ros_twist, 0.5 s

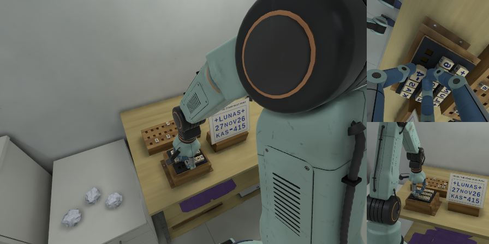R 375 22 111, 7 0 -100, 100 0 7, 12, tips 0 -30 146, 6 2 147, -6 2 147. Base. Camera 45 177 705, 63 -28 -73, -41 -91 0

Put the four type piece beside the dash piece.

twist: {linear: {x: 0.001, y: -0.001, z: -0.013}, angular: {x: -0.01, y: 0.03, z: 0.00}}
gripper: {position: 0.009}
thumb: {thumb_x: 0.000, thumb_y: 0.000, thumb_z: 0.000}
index: {index_x: 0.000, index_y: 0.000, index_z: 0.000}
middle: {middle_x: 0.000, middle_y: 0.000, middle_z: 0.000}
cmd_vel: {linear: {x: 0.000, y: 0.000}, angular: {z: 0.000}}
